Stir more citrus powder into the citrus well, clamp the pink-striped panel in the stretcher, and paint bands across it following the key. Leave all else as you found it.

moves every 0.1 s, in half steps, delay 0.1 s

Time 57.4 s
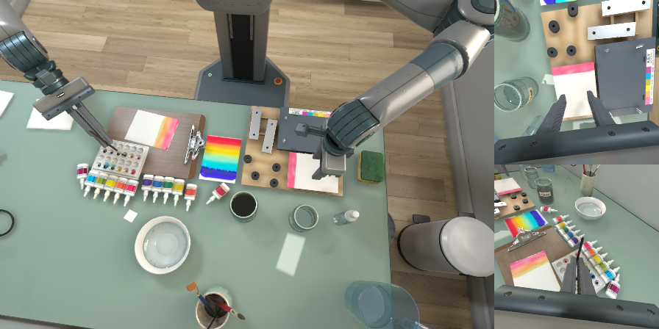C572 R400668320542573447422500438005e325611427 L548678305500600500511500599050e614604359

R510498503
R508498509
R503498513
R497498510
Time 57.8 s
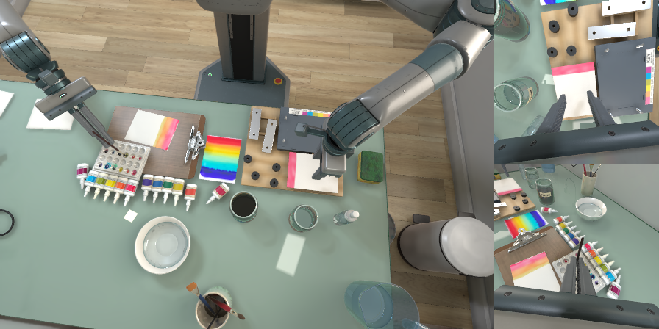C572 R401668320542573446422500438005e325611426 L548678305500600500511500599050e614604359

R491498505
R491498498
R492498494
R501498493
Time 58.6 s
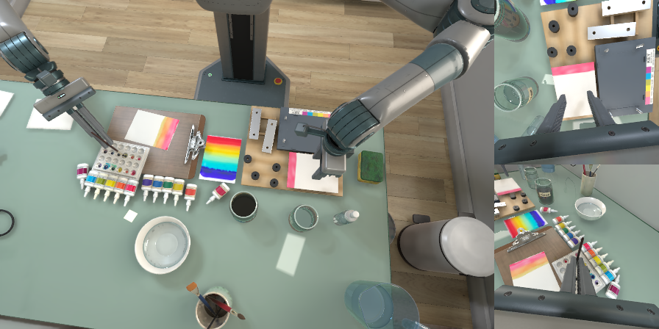C572 R401668319542573447422500438005e325611426 L548678305500600500511500599050e614604359

R503498513
R497498510
R492498504
R491498498
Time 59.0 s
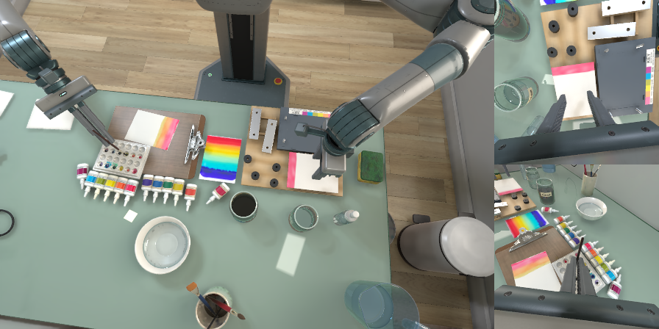C572 R401668321542573446422500438005e325611427 L548678305500600500511500599050e614604359

R494498495
R499498494
R505498497
R507498501
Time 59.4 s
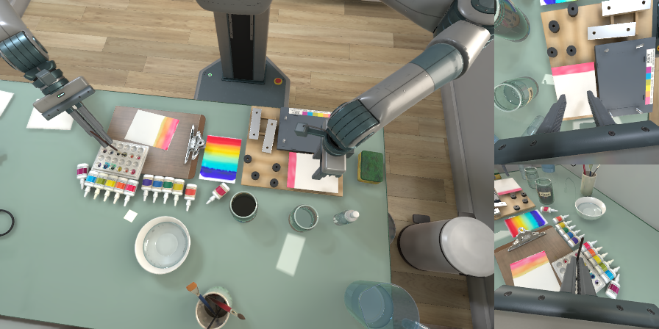C572 R400668320542573447422500438005e325611427 L548678305500600500511500599050e614604359

R505494504
R502478504
R494460501
R463456488
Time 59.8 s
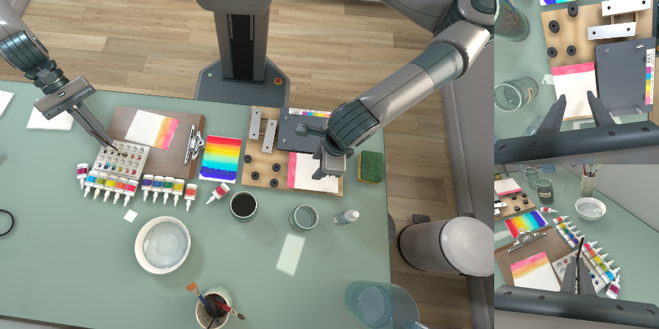C572 R401667320542573446422500438005e325611427 L548678305500600500511500599050e614604359

R432462473e498486509
R419476467
R425486469
R450492479
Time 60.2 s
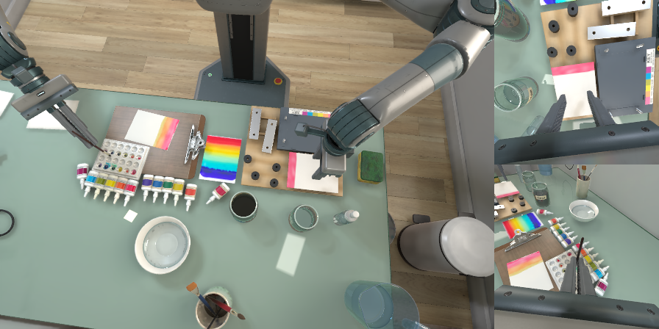C572 R392662316542573447422500438005e325609428 L548678305500600500511500599050e614604359

hold
hold
hold
R500498503
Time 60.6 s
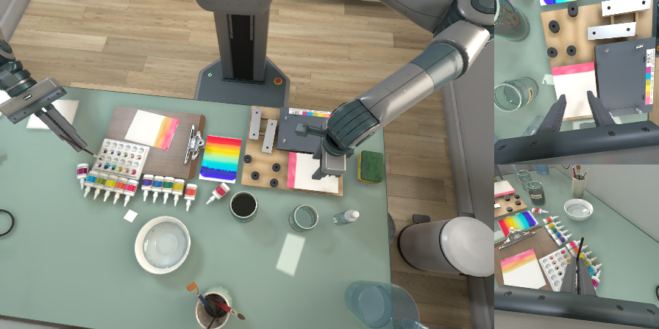C572 R387661314542573446422500438005e325609428 L548678305500600500511500599050e614604359

hold
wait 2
L500520500
L499538502500502500500
L497552500
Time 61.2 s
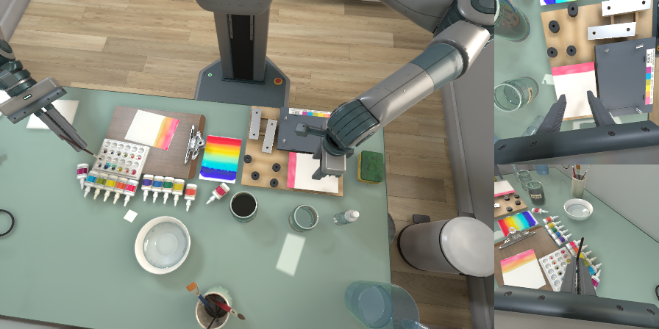C572 R387661314542573446422500438005e325609428 L548679305500600500511500599050e614605359

L498550499e492520491
L500540500e494512495
L500530503e497510495
Re501504496 L500520503
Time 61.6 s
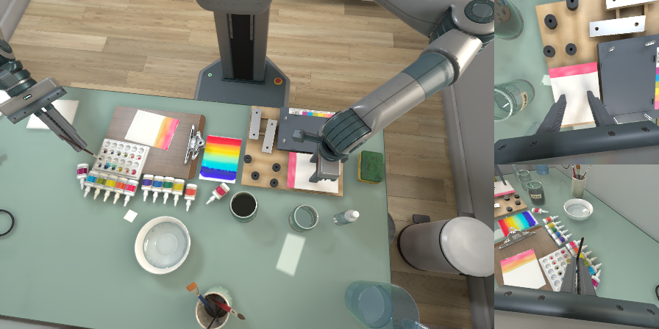C572 R387661314542573447422500438005e325609428 L548686305500600500512500599050e613607358

L500508500
L501504493
L499502486
L498502480
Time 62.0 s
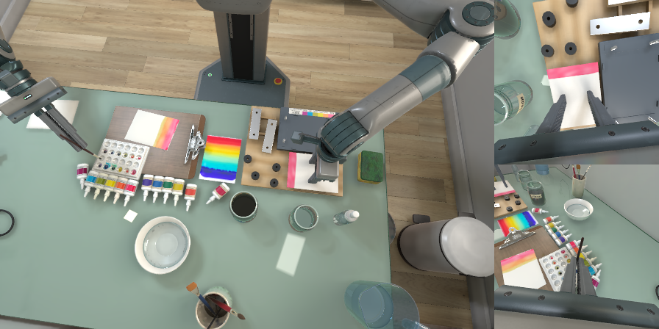C572 R387661314542573446422500438005e325609428 L548688305500600500512500599050e613608358

L498502477
hold
hold
hold
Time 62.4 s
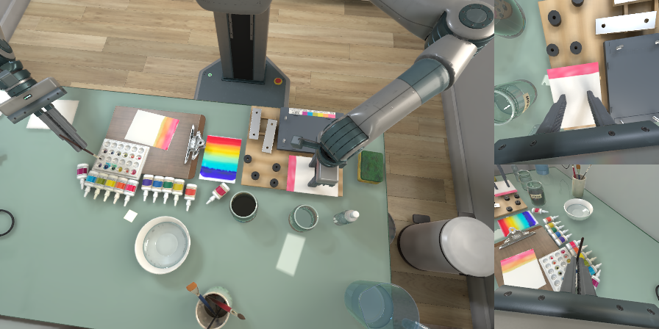C572 R387661314542573447422500438005e325609428 L547688302500600500512500599050e611609357

hold
hold
L501494498
L503488500
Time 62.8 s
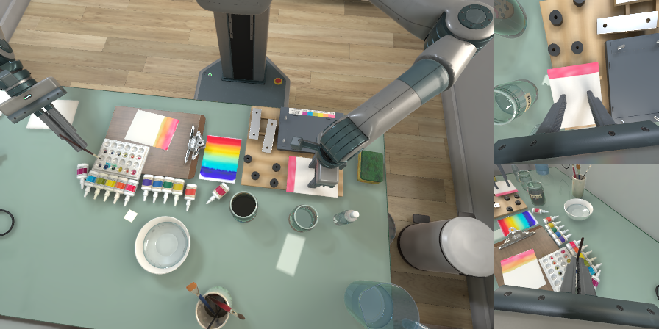C572 R387661314542573447422500438005e325609428 L547688301500600500512500599050e611609357

L502486501
L502486501499500502540
L500492503500500500540
L502496501500500500540
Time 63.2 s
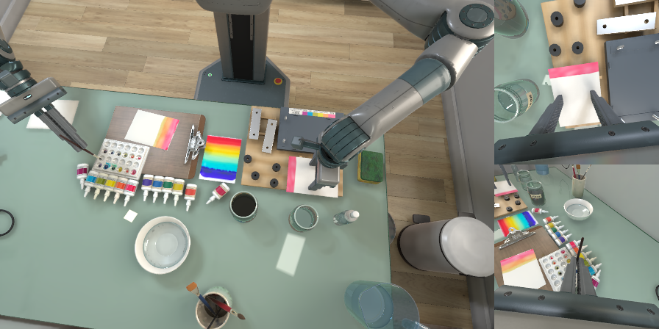C572 R387661314542573447422500438005e325609428 L547687301500600500512500599080e611608357

L502498501500500500532
hold
hold
L500500503
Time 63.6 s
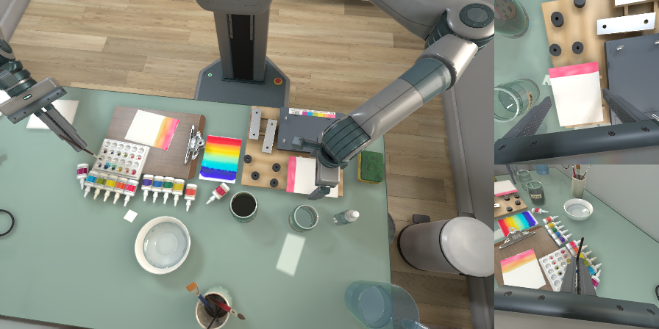C572 R387661314542573447422500438005e325609428 L548687301500600500512500599122e611608357

L500508503
L499514504
L501516506
hold
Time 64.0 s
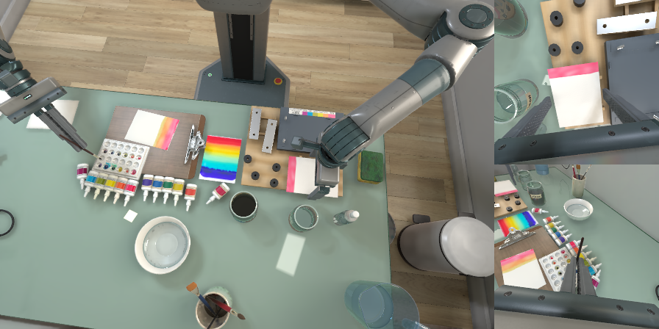C572 R387661314542573447422500438005e325609428 L547688301500600500512500599122e611609357

hold
L502500501500500500497
hold
L500498500500500500497
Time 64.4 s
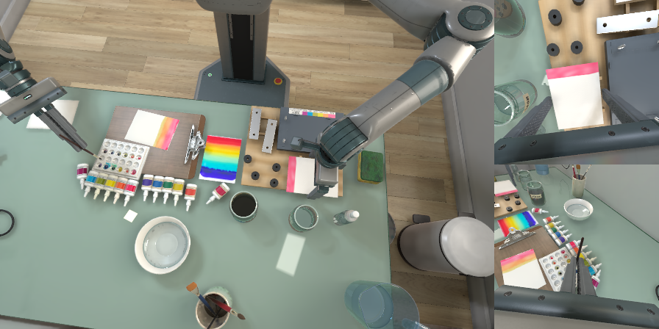C572 R387661314542573447422500438005e325609428 L547689302500600500512500599119e611609357

hold
L500498503498500499497
hold
L502498501500500500497
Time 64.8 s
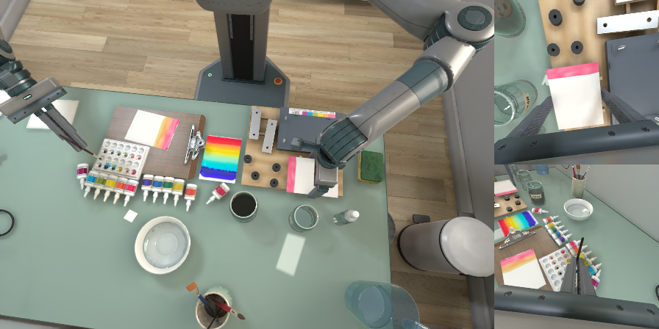C572 R387661314542573447422500438005e325609428 L547689302500600500512500599114e611609357

L502498501
hold
hold
L500494503e498494499
L500478503e497484500
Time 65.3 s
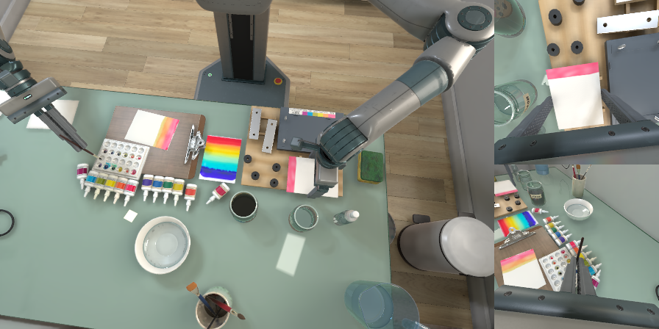C572 R387661314542573447422500438005e325609428 L547689302500600500512500599113e611609357

L500456503497504500500
L502434510498524499500
L503422521500550500500
L502434535500584500500
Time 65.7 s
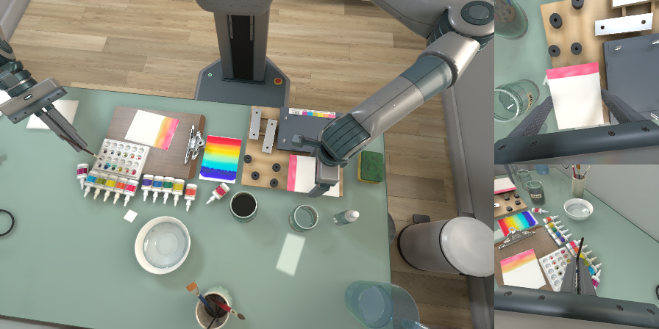C572 R387661314542573447422500438005e325610428 L547685302500600500515500599113e612606357

L503458547500610500500
L504480552500628500500e524498518
L504492555500638500500e526502519
L504496558501642498500e520498517
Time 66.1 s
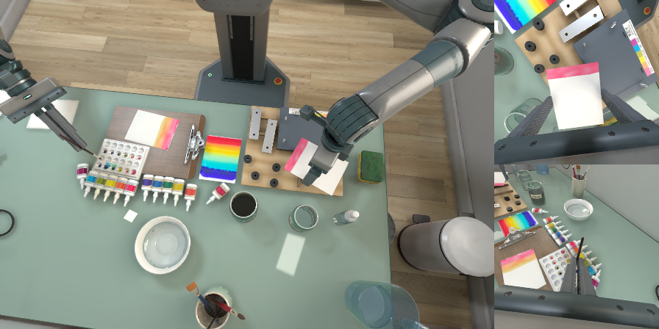C572 R387661314542573447422500438005e325610428 L548677307500600499559501580113e615603360

L504498558500642500500
L504498558501642498500
L503496557500642500500
L503498557500644500500e522506518
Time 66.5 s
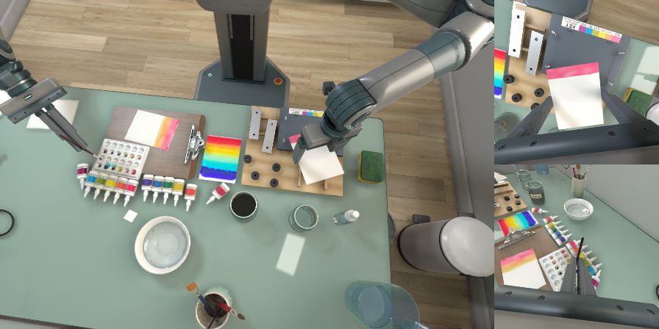C572 R387661314542573447422500438005e325610428 L548676316500600499598500520113e619604363

L504498558500644500500e519502518
L504498558501644498500
L504498558501642498500
L504498558501642498500
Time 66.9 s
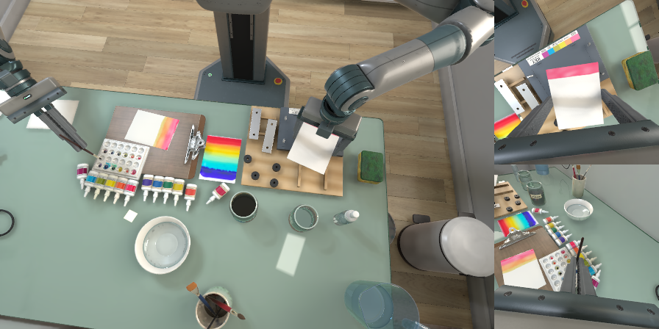C572 R387661314542573447422500438005e325610428 L548676325500600499580499440113e623604367

L503498557502640501500e519506518
L504504552502632501500e517506517
L503512547502618501500e514504514
L502530535500588500500e509516508
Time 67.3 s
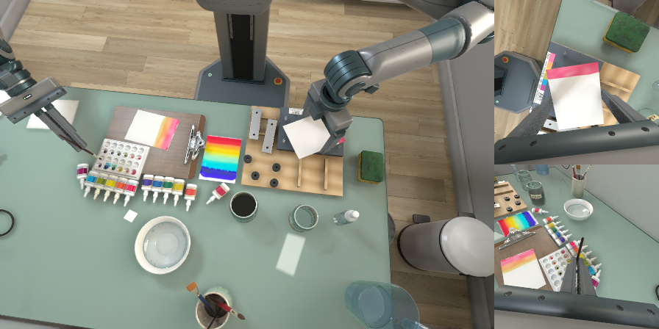C572 R387661314542573447422500438005e325609428 L549676332500600499529499404113e625605370

L501544524500558500500e502522501
L501552514
L502550507
L502538504
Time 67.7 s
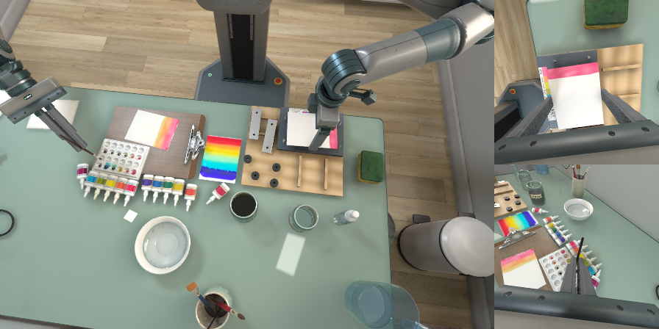C572 R387661314542573447422500438005e325610428 L549683337500600500489500401113e627609371

hold
hold
hold
hold
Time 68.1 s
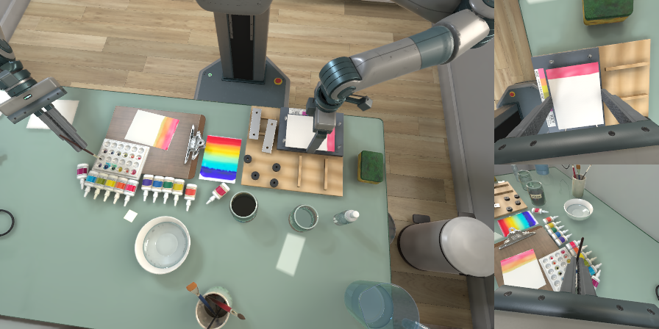C572 R387661314542573447422500438005e325610428 L549686337500600500488500401113e627610371

hold
hold
hold
L503498500
hold
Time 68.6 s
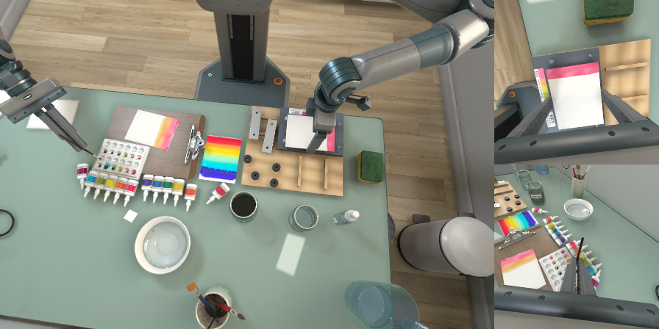C572 R387661314542573447422500438005e325610428 L549687337500600500488500401113e627610371

hold
hold
hold
L503502503
L506504502
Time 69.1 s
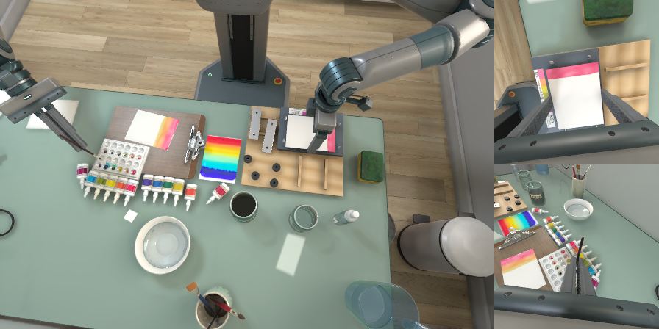C572 R387661314542573447422500438005e325610428 L549687337500600500488500401113e627610371

L506508502
L503508503
L502506501
hold
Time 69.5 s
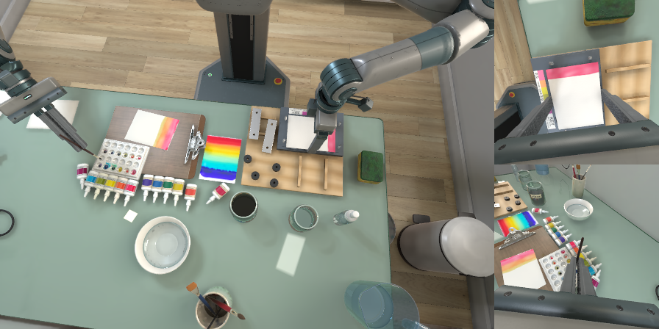C572 R387661314542573447422500438005e325610428 L550688337500600500488500401113e627611371

hold
hold
L500498500
hold
L500498500500502500509
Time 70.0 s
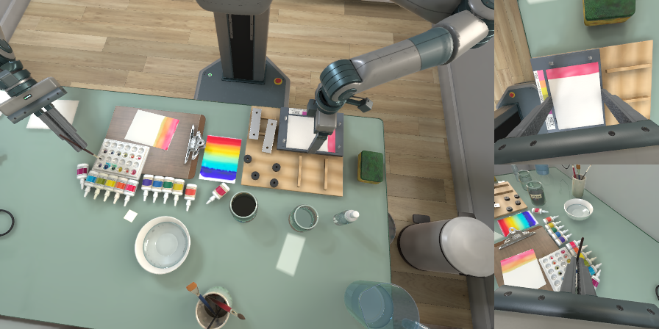C572 R387661314542573447422500438005e325610428 L550688337500600500488500401113e627611371

hold
L500498503
hold
L500496503
L502480501
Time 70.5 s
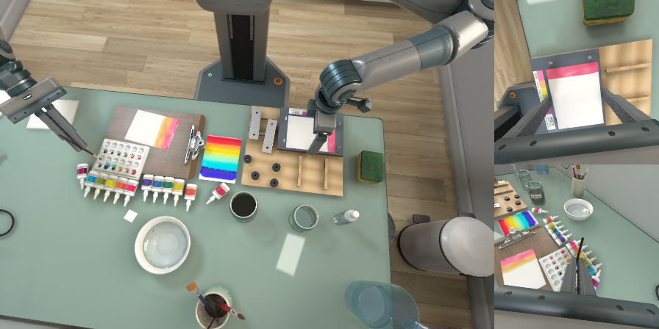C572 R387661314542573447422500438005e325610428 L550688337500600500487500401122e627611371

L497460503
L476442507
L447438514500498500500
L407452522e433468437
